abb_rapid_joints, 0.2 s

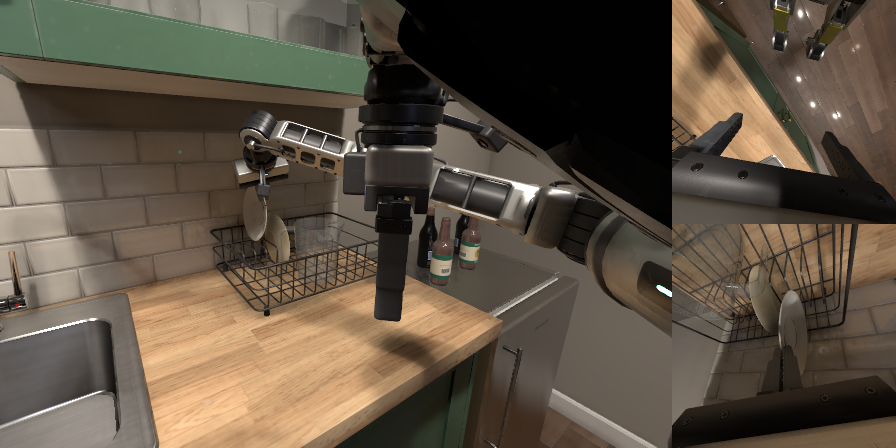R joints 99 31 -79 36 -140 90 -128, 642 -491 239, 25 -65 -72, 83 53 -19, 2. L joints 119 8 -84 91 -60 98 -93, 339 -41 261, 0 0 -100, 0 100 0, 110. Torso joints 428. Camera 349 248 390, 14 -95 -27, -99 -15 2
T_ROB_R: MoveAbsJ [98.9,31.0,-78.7,35.9,-140.0,90.3,-128.1], vmax, fine, tool0;
T_ROB_R: g_MoveTo 1.5;
T_ROB_L: MoveAbsJ [119.4,7.7,-84.3,91.4,-60.4,98.0,-92.7], vmax, fine, tool0;
T_ROB_L: g_MoveTo 110.0;
Set_torso [428.2];

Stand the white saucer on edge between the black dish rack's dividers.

T_ROB_R: MoveAbsJ [98.7,31.0,-78.7,36.1,-140.1,90.2,-127.9], vmax, fine, tool0;
T_ROB_R: g_MoveTo 0.2;
T_ROB_L: MoveAbsJ [119.4,7.7,-84.3,91.4,-60.4,98.0,-92.6], vmax, fine, tool0;
